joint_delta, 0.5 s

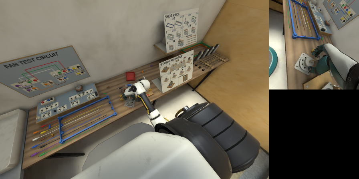R joints 0 7 109 34 -83 -44, 405 -181 877, 0 0 -100, 65 76 0, 46, tips 15 17 125, 23 77 126, 7 77 126, -10 40 66, -22 40 59. Torso joints 459. Base. Head -29 55. Camera 53 -37 1553, 50 -28 -82, -49 -87 0

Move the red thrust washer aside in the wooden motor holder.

R507506533504467524489t500505500i500495500m500494500r500500500l501499501 B500500500
